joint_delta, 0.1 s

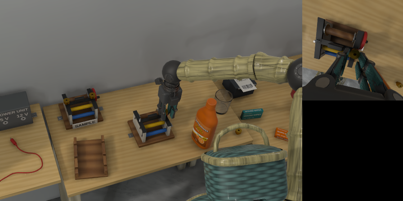R joints 127 7 51 95 -50 -60 41, 709 120 118, 0 0 -100, 39 -92 -1, 28. Torso joints 548. Camera -386 256 1356, 68 -4 -73, 3 -100 8

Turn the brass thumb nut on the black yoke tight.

R509510496524502509504499
